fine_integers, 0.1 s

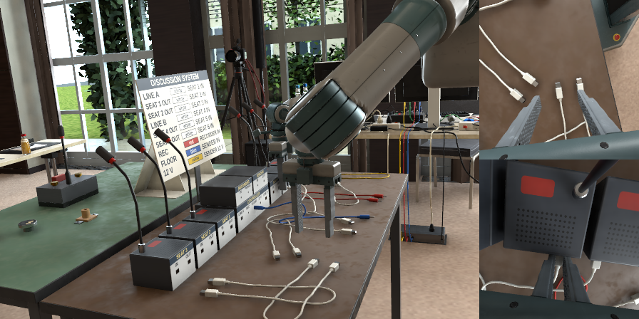R 604 -235 45, -1 0 -100, -1 -100 0, 14. L 357 269 92, 0 0 -100, -98 17 0, 68. Base. Camera 46 1338 516, 41 -89 -21, -91 -40 -8
60365,-23500,4529,-31413,97,233,1387,35659,26928,9158,-20196,24059,15,6763,0,0,0

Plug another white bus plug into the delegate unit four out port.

61602,-23505,4449,-31407,110,45,41,35729,26916,9142,-20199,24066,26,6763,20,0,4
